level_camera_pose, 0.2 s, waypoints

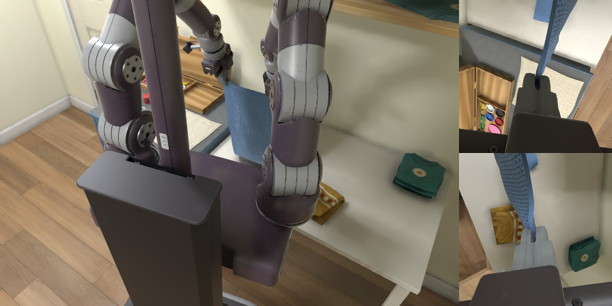R 161 588 862, 20 93 31, 50 -37 78, 3. L -16 587 978, 20 93 32, -49 37 -78, 4. Base. Camera 1751, 0 68 73, 100 0 0
R540647465520593531550463578003 L496647494520593532451537422004 B500500500

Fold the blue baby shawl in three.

R538647462521593532550462578000 L493646490519593531450536421007
